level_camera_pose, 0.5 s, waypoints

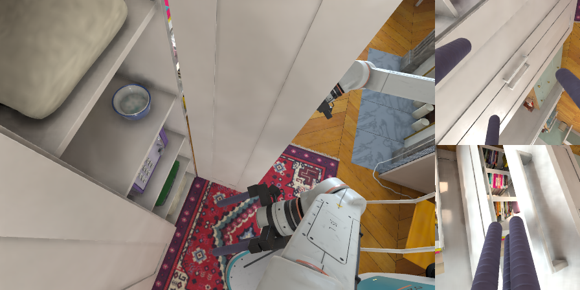R 277 761 430, -72 65 -24, 59 38 -71, 13. L 42 601 29, -78 60 -16, 61 71 -35, 116. Camera 1779, 3 92 38, 100 -3 0
R569690357428565476559538429013 L511650257422560484561571465116

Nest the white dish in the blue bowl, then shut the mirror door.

R560693340427560469561539431013
